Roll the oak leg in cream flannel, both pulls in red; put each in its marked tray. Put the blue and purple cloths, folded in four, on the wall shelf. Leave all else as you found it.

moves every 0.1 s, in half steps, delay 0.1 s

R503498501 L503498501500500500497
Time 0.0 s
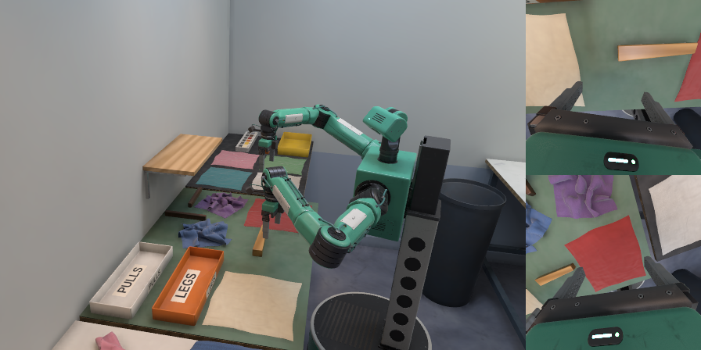C524 R514687705500600501541499591110e581643767 L517709596501600499541500591110e554671513

L502500508500508500500
L498504519500522500497
L494506525500530500500
L494506525501530502497
L496506524501530502500
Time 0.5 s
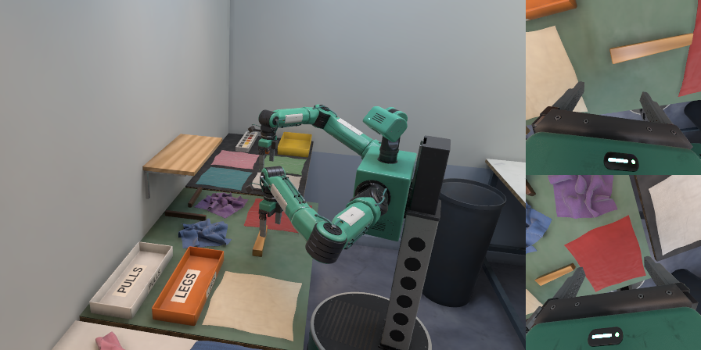C524 R514687705501600501541499591110e581643767 L516710600501600500558500582101e551668516

L497506526500532500496
L495506527500532500500
L495506527500530500497
L494506525501530502500
L496506524501532502497e483478520
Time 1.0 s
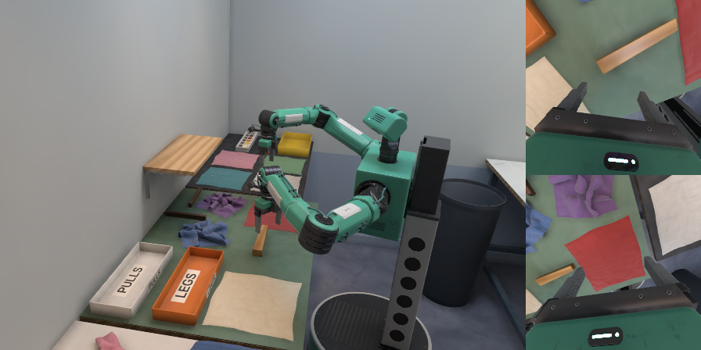C524 R514687705501600501541499591110e581643767 L514713608501600500581499558091e546663520

L497506526501532502500
L495506527500530500497
L494506525500530500500
L494506525501530502497
L497506526501530502500
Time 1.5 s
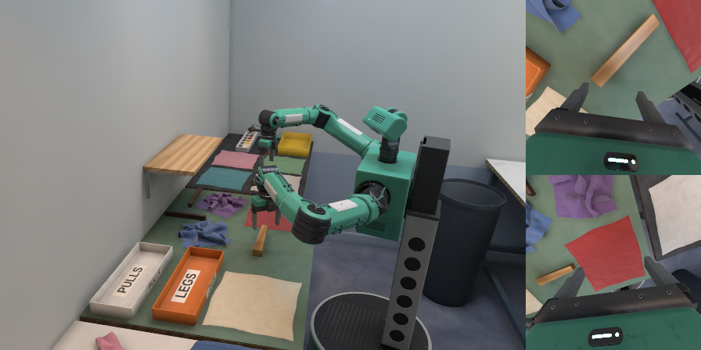C524 R514687705501600501541499591110e581643767 L512715614500600500594500535085e541659526

L497508526500530500497
L494506525500530500500
L494506525501532502496
L495506527501532502500
L497506526500530500497e481484525
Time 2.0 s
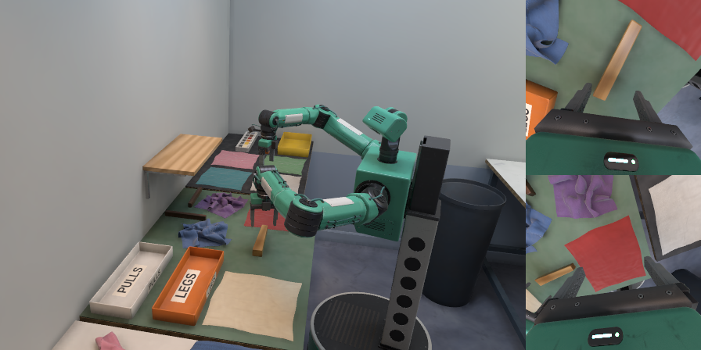C524 R514687705501600501541499591110e581643767 L510718621500600500600500502075e535657531

L496506524498530501500
L494506525499530503500
L496504520501522502500
hold
L503498501500502500500
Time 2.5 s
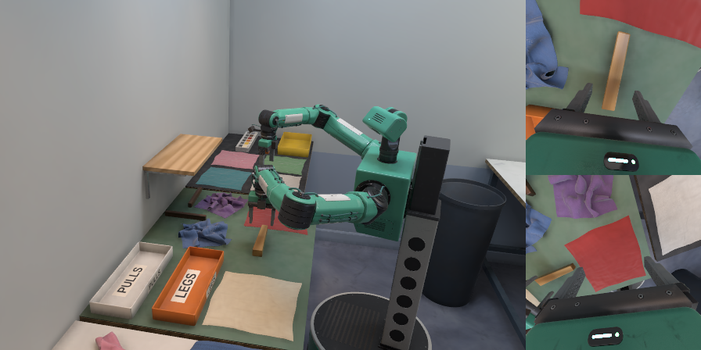C524 R514687705501600501541499591110e581643767 L508719626500600500599500483075e532654536

L504498500
hold
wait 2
L505496502
hold
hold
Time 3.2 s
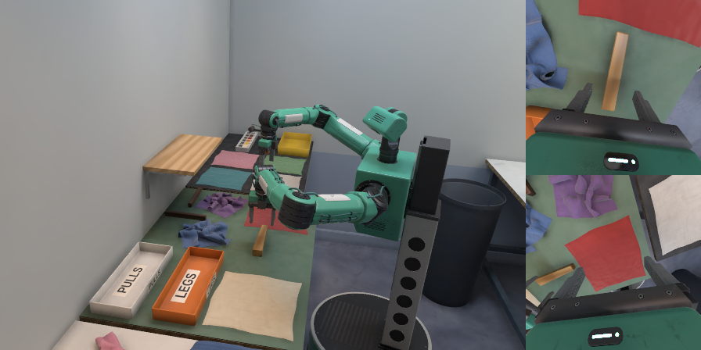C524 R514687705501600501541499591110e581643767 L509719626500600500599500483075e532654536

L503502501500500500497
L502518499
L502538499
L502546499
L502546499500500500496
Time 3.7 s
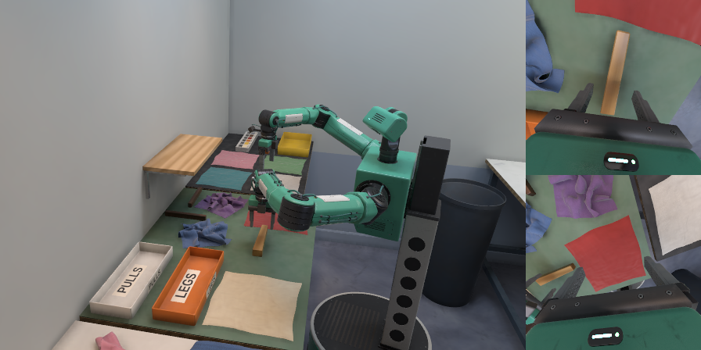C524 R514687705501600501541499591110e581643767 L509726626500600500599500483072e531657536

L500546500e492508506
L502546499500500500497
L502546499
L502542499
L502524499
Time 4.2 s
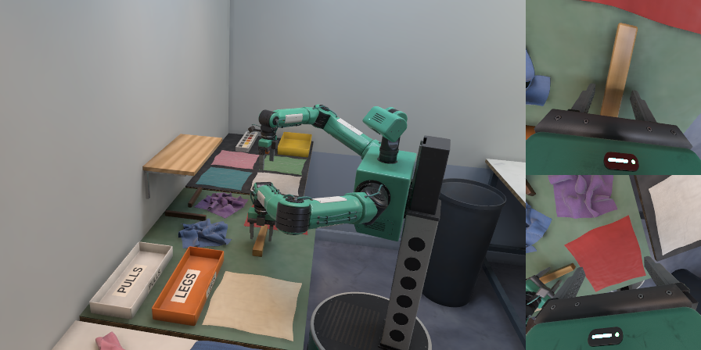C524 R514687705501600501541499591110e581643767 L509740625501600500599499483065e529661538

hold
L503498501
hold
L503498501501500502496
hold
L503496501500500500496
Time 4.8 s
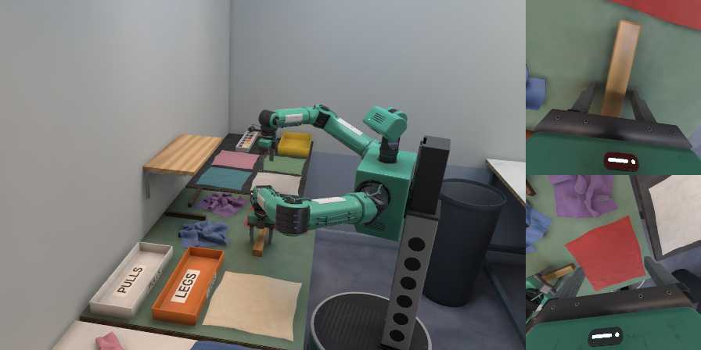C524 R514687705501600501541499591110e581643767 L509741625500600501599500483061e529661537

hold
L501498502500500500496
hold
L503498501500500500496
hold
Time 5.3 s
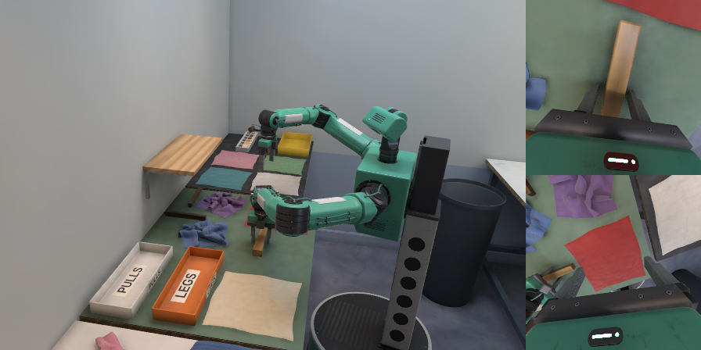C524 R514687705501600501541499591110e581643767 L509741625500600501599500483049e529661537

L503498501498500501496
hold
L502498499500500500496
hold
L503498501500500500496
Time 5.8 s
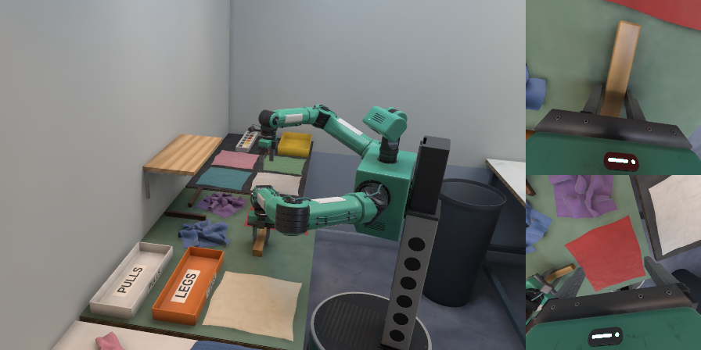C524 R514687705501600501541499591110e581643767 L509741625500600500599500483041e529661537

hold
L503498501500500500496
hold
L502498499500500500496
hold
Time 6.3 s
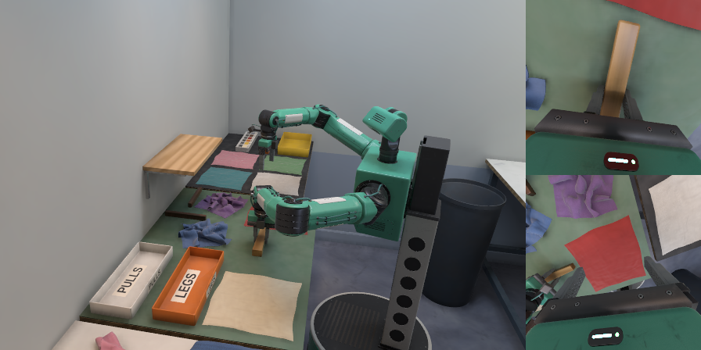C524 R514687705501600501541499591110e581643767 L509741625500600500599500483034e529661537

L503498501501500502496
hold
L503498501500500500500
L501498502500500500505
hold
L503498501
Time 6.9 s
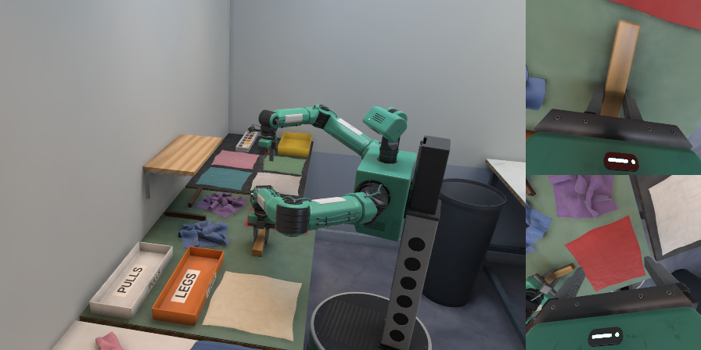C524 R514687705501600501541499591110e581643767 L509741625500600500599500483033e529661537

hold
L503480496
L505448487
L505430478e524484477
L505436473
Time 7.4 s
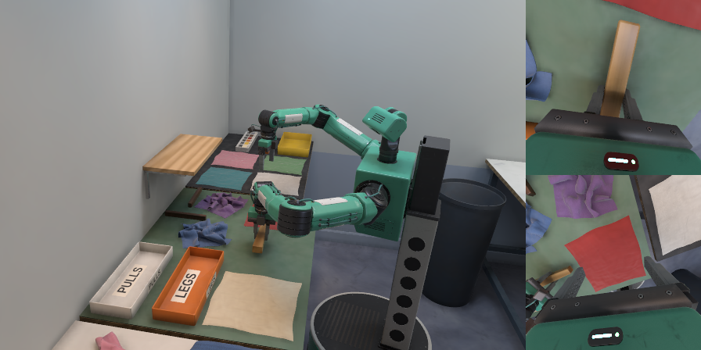C524 R514687705501600501541499591110e581642767 L509730621500600501599500483033e532660534

L505452469
L504470462
L503480456
L502484450
L503484443
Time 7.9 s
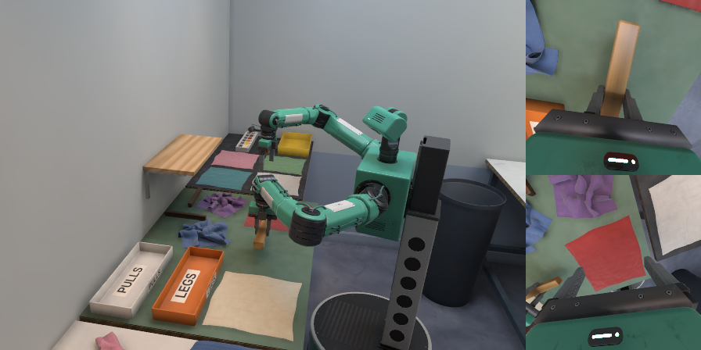C524 R514687705501600501541499591110e581643767 L509724611500600501599500483033e541664523

L503486438
L503486434
L501486430
L501488426
L502490423
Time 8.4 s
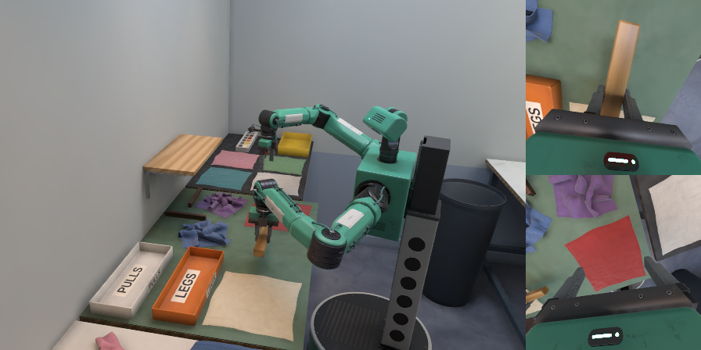C524 R514687705501600501541499591110e581643767 L509721592500600501599500483033e556676512

L501490421
L500492420
L501492421498498501500e546548484
L502494423
L500494424
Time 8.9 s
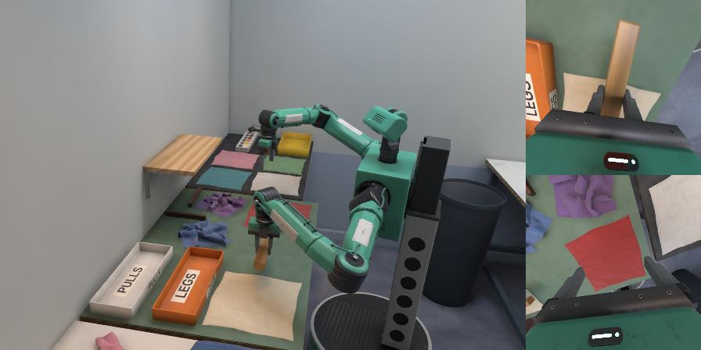C524 R514687705501600501541499591110e581643767 L509719570500600501599500483033e571690505

L501496426
L500498428e539514489
L500502428497502499500e538502490
L500506428e539496489
L500510428498502501500e541490489
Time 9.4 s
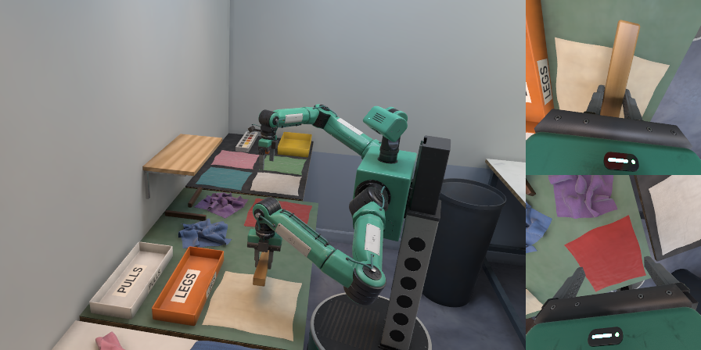C524 R514687705501600501541499591110e581642768 L509721548500600500598500482033e583694502

L501514430e541484489
L500514428500502500500e536482491
L500510446
L502504477
L501498497
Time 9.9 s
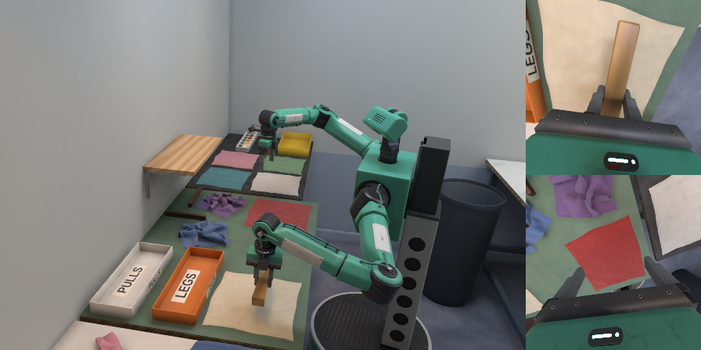C524 R514687705501600501541499591110e581643767 L508724534500600501598500481033e592691500

hold
hold
hold
L503512501
L502526499
L501532497
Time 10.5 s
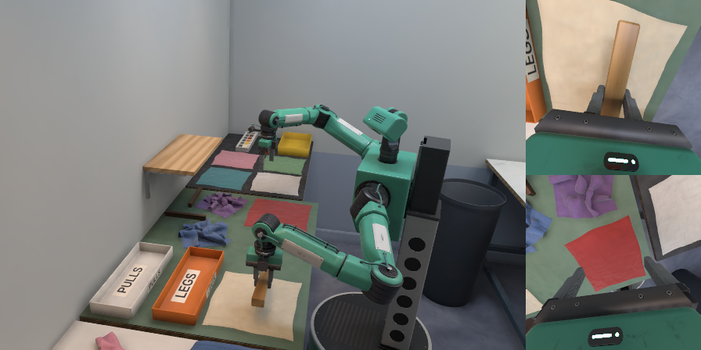C524 R514687705501600501541499591110e581643767 L508726534500600500598500481033e593691500

L501532497
L502532499
L502532499
L502532499e504508500
L502530499
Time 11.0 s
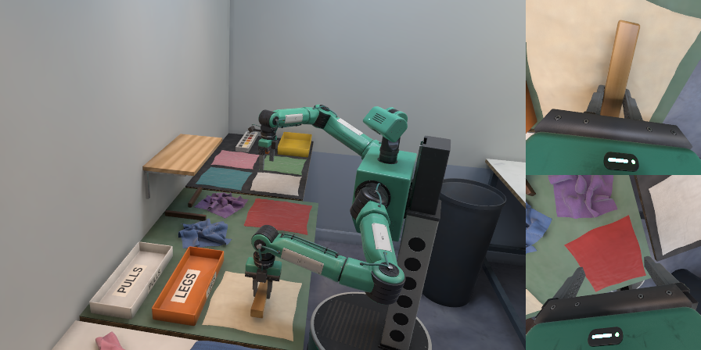C524 R514687705501600501541499591110e581643767 L508736534501600500598499481033e594692500

L502516499
hold
L501496502
hold
hold
hold
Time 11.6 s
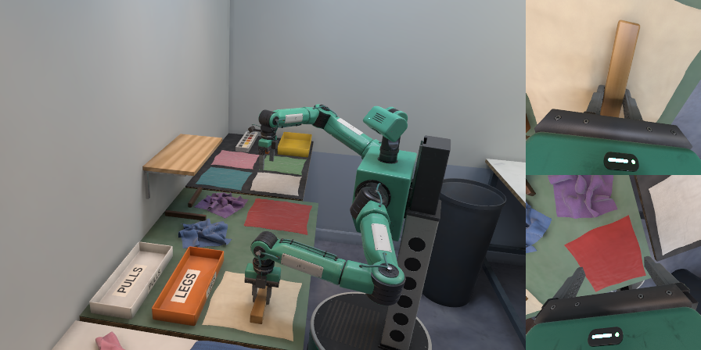C524 R514687705501600501541499591110e581643768 L508740533500600501598500481033e594692500

L503496501498502501517
hold
hold
hold
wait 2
L503470501
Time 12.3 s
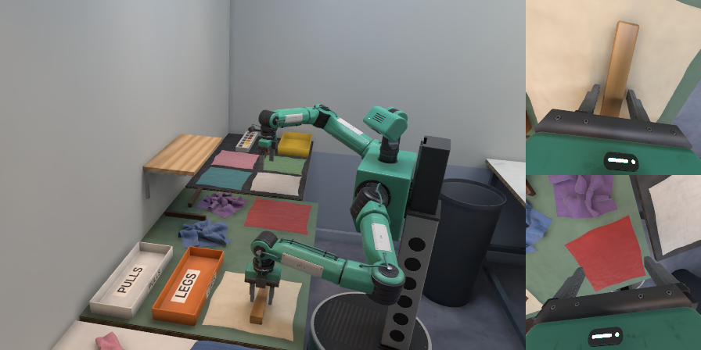C524 R514687705501600501541499591110e581643767 L508740533500600500598500480050e594692500

L504446500
L506444499
L507454496
L511468490
L518478482500498500503
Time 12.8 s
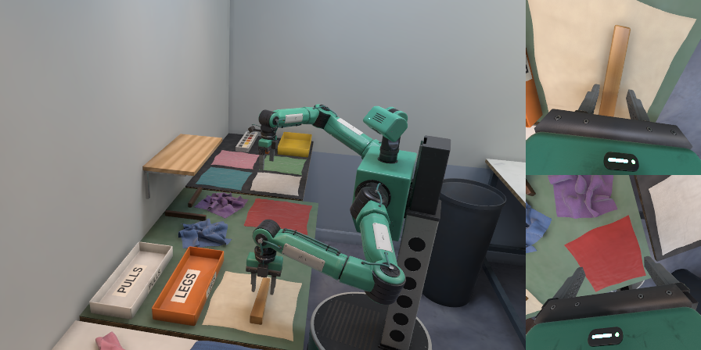C524 R514687705501600501541499591110e581643767 L509728532500600500598500481052e594691500

L531482472
L541486462e547484495
L553488449e568462493
L564488440e579454497
L572490433e586472502
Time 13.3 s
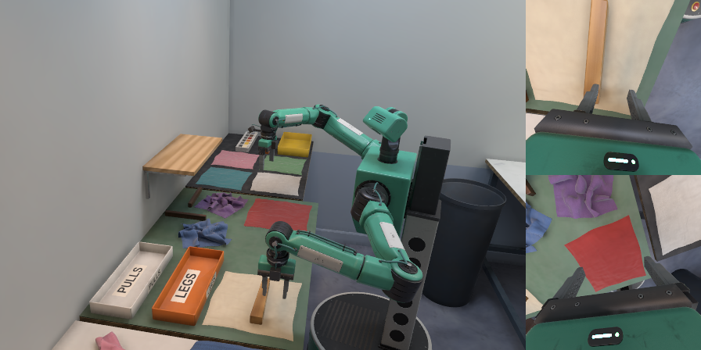C524 R514687705501600501541499591110e581643767 L521725520500600500598500481053e610686499

L573494431e584478508
L548496456e550486507
L514498488500502500500e512490501
Le497500499
hold
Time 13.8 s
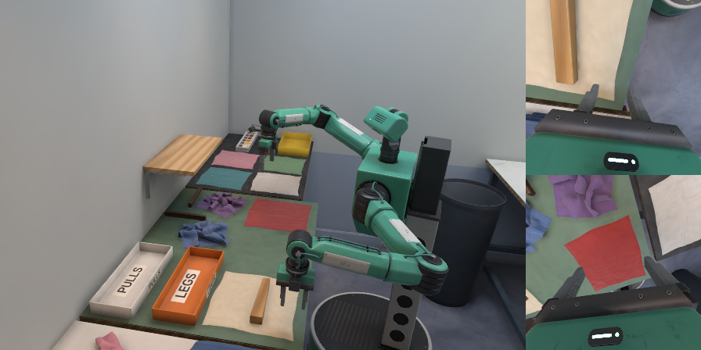C524 R514687705501600501541499591110e581643767 L530724510500600500598500480053e622683500

hold
L504498500
hold
hold
R504500496496500500500
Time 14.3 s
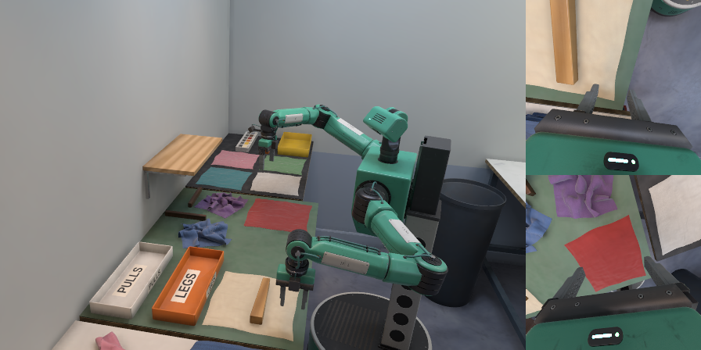C524 R514687705501600501541499591110e581643767 L531724510500600500598500481053e622683500

R506500486491502500500
R508500476487506500500e501500502
R510502466479508499500e504496503
R512500456472510498500e503502505
R514496446467512496500e504506507
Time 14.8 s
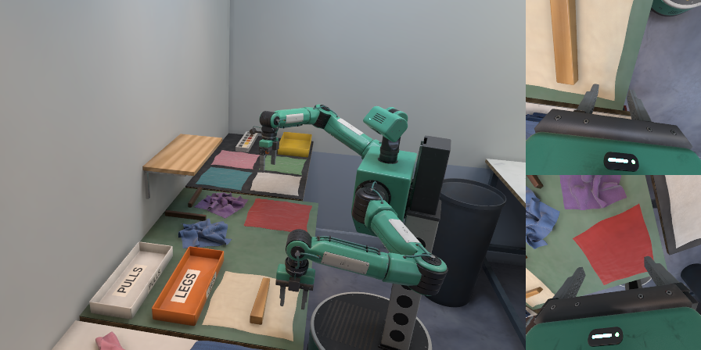C524 R515688697501599485546513588110e582643769 L531724510500600500598500481053e622683500

R518492437462516494500e504506509
R521484429458520492500e506506513 L503498501
R521474425454524487500e506506513
R522464422447528484500e507508514
R520454423442532477500e511508517
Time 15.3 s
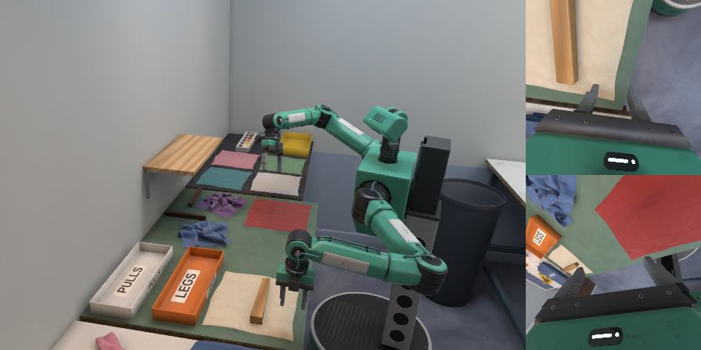C524 R520683677503584446565540565110e584644772 L531724510500600500598500481053e622683500

R516442428439536472500e511508517
R509430433438540466500e510514520
R501422444438546459500e511516522
R490416458437548453500e512514521
R477416476436550447500e515512522
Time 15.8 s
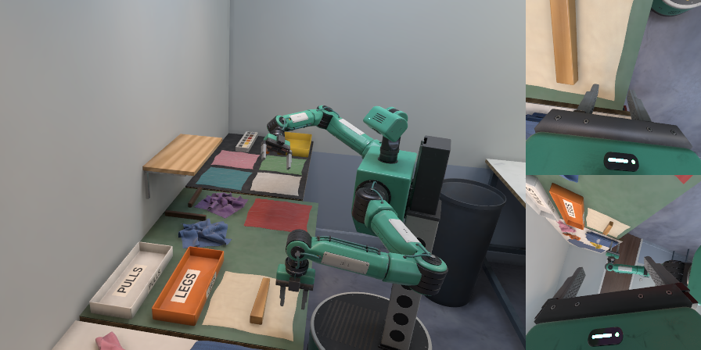C524 R521664659493541409594532507110e588646778 L531724510500600500598500481053e622683500

R466422494435554441500e515514522
R455434513436556433500e516516523
R445452534438556428500e516516523
R442474549441556426500e517512521
R442500562444556423500
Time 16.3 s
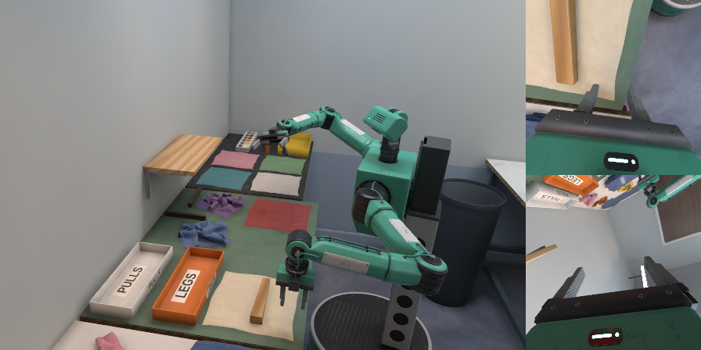C524 R507649664454502411581459457110e593649784 L531724510500600500598500481053e622683500

R445528574447558419500
R455554580450558417500e516514519
R472576583455558417500e516514519
R492596584461556417500e518512518
R513610581468556418500e517508516
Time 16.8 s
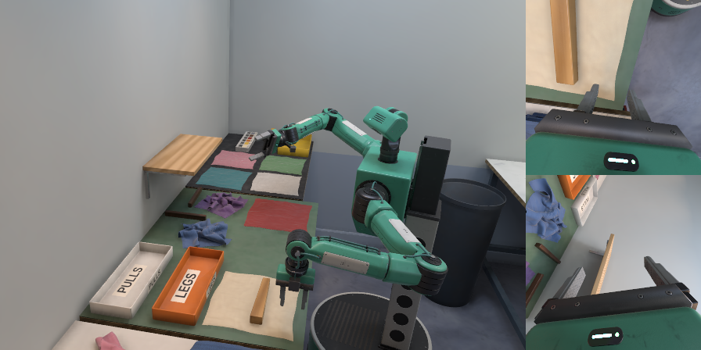C524 R497666686419521445498406467110e599653790 L531724510500600500598500481053e622683500

R534618574474554419500e516506514
R556618568478552424500e519504515
R576616563483548426500e517506512
R591606558491546428500e514506511
R602594552495542431500e514504511
